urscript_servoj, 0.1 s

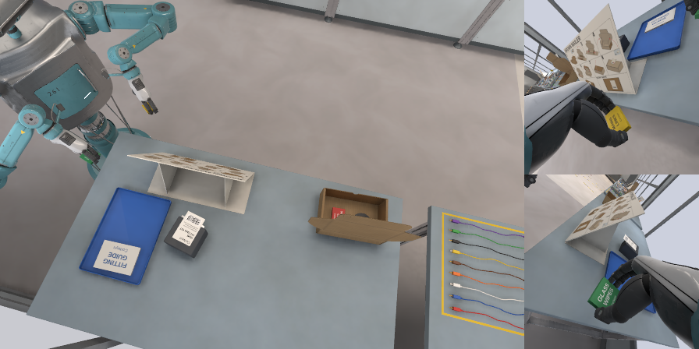R joints 68 38 -57 136 46 -104 66, 426 -125 1013, 0 0 -100, 99 17 0, 53, tips 15 13 124, 21 80 125, 4 81 125. L joints 86 55 -75 138 55 -86 70, 427 172 1014, 0 1 -100, -98 18 0, 45, tips 15 -16 124, 21 -76 125, 4 -76 125. Torso joints 301. Base. Camera 1249 -116 2056, -23 32 -92, 76 64 3
servoj([1.1934, 0.6686, -0.9910, 2.3678, 0.7984, -1.8215, 1.1517]) # right
rq_move(115) # right
set_thumb([0.015, 0.013, 0.124]) # right
set_index([0.021, 0.080, 0.125]) # right
set_middle([0.004, 0.081, 0.125]) # right
servoj([1.4975, 0.9634, -1.3050, 2.4069, 0.9527, -1.5071, 1.2182]) # left
rq_move(136) # left
set_thumb([0.015, -0.016, 0.124]) # left
set_index([0.021, -0.076, 0.125]) # left
set_middle([0.004, -0.076, 0.125]) # left
set_torso([0.301])
set_base([0.000, 0.000, 0.0000])

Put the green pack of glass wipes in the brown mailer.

servoj([1.1949, 0.6661, -0.9921, 2.3647, 0.7987, -1.8231, 1.1509]) # right
rq_move(154) # right
set_thumb([0.016, 0.029, 0.122]) # right
set_index([0.021, 0.070, 0.124]) # right
set_middle([0.004, 0.074, 0.124]) # right
servoj([1.4965, 0.9653, -1.3048, 2.4065, 0.9517, -1.5043, 1.2170]) # left
rq_move(174) # left
set_thumb([0.016, -0.033, 0.121]) # left
set_index([0.021, -0.065, 0.123]) # left
set_middle([0.004, -0.071, 0.124]) # left
set_base([-0.006, 0.063, -0.0921])
